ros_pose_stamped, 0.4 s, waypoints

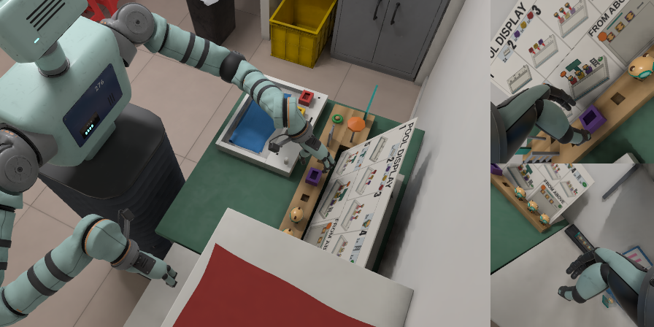R 425 -264 151, 0 0 -100, 100 0 0, 24, tips 12 21 104, 18 58 105, 4 58 105. L 626 186 86, -1 0 -100, -100 -2 1, 50, tips 13 -8 104, 18 -70 105, 3 -70 105. Base. Camera 755 -372 1056, -27 43 -86, 90 44 -6
right_pose: {position: {x: 0.4249, y: -0.2643, z: 0.1507}, orientation: {x: -0.707, y: -0.707, z: 0.000, w: 0.001}}
right_gripper: {position: 0.0245}
right_thumb: {thumb_x: 0.0124, thumb_y: 0.0207, thumb_z: 0.1043}
right_index: {index_x: 0.0177, index_y: 0.0578, index_z: 0.1053}
right_middle: {middle_x: 0.0036, middle_y: 0.0577, middle_z: 0.1051}
left_pose: {position: {x: 0.6255, y: 0.1860, z: 0.0860}, orientation: {x: 0.714, y: -0.700, z: -0.003, w: 0.003}}
left_gripper: {position: 0.0497}
left_thumb: {thumb_x: 0.0129, thumb_y: -0.0081, thumb_z: 0.1043}
left_index: {index_x: 0.0176, index_y: -0.0704, index_z: 0.1054}
left_middle: {middle_x: 0.0034, middle_y: -0.0705, middle_z: 0.1055}
base: {forward: 0.0000, left: 0.0000, turn_left: 0.000}

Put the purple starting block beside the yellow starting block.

right_pose: {position: {x: 0.4243, y: -0.2635, z: 0.1512}, orientation: {x: -0.707, y: -0.707, z: 0.000, w: 0.000}}
right_gripper: {position: 0.0249}
right_thumb: {thumb_x: 0.0130, thumb_y: 0.0199, thumb_z: 0.1042}
right_index: {index_x: 0.0175, index_y: 0.0579, index_z: 0.1055}
right_middle: {middle_x: 0.0037, middle_y: 0.0580, middle_z: 0.1057}
left_pose: {position: {x: 0.6291, y: 0.1805, z: 0.0392}, orientation: {x: 0.714, y: -0.700, z: -0.001, w: 0.000}}
left_gripper: {position: 0.0500}
left_thumb: {thumb_x: 0.0130, thumb_y: -0.0082, thumb_z: 0.1043}
left_index: {index_x: 0.0176, index_y: -0.0706, index_z: 0.1054}
left_middle: {middle_x: 0.0035, middle_y: -0.0702, middle_z: 0.1055}
